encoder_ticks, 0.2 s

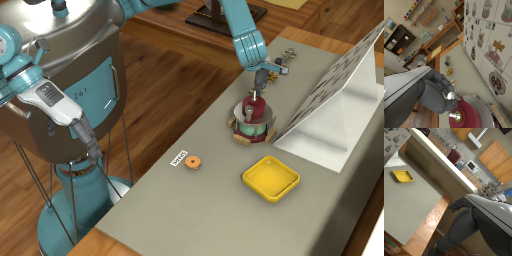R joints 142 69 -84 119 -85 98 -130, 433 -306 315, 0 0 -100, 100 0 0, 96, tips 15 -12 123, 21 106 124, 4 106 125. L joints 127 17 -123 73 104 -109 152, 561 238 135, 0 0 -100, 30 -95 0, 17, tips 14 -30 124, 24 -63 125, 6 -62 126. Torso joints 223. Base. Camera 993 -702 944, -42 60 -68, 83 55 -3
3663,2836,1094,3397,1087,3158,566,96,15,-12,123,21,106,124,4,106,125,3495,2247,652,2881,3228,809,3774,17,14,-30,124,24,-63,125,6,-62,126,223,0,0,2048

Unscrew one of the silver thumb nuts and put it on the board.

3664,2835,1094,3397,1086,3158,567,96,15,-12,123,21,106,124,4,106,125,3552,2308,643,3057,3122,915,3604,20,14,-28,124,24,-64,125,6,-63,125,223,0,0,2048
